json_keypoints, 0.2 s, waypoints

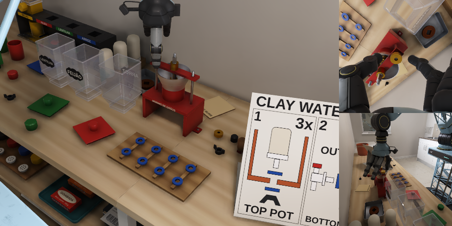R 763 201 217, 0 0 -100, 76 65 0, 59, tips 0 -43 176, 30 124 158, 0 40 178, -30 124 158. Camera 22 -457 728, 62 51 -59, 64 -76 2
{"arm": {"points": [762.6, 200.9, 337.0, 732.7, 174.9, 217.0, 792.6, 226.8, 216.9], "thumb": [0.0, -42.5, 175.8], "index": [30.3, 123.6, 157.9], "middle": [0.0, 40.1, 178.0], "ring": [-30.3, 123.8, 157.7]}}

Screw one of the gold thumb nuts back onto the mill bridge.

{"arm": {"points": [771.4, 208.5, 336.8, 741.1, 182.3, 216.8, 801.8, 234.7, 216.8], "thumb": [0.0, -42.9, 176.0], "index": [30.3, 124.4, 157.0], "middle": [0.0, 40.4, 178.1], "ring": [-30.3, 123.9, 157.6]}}
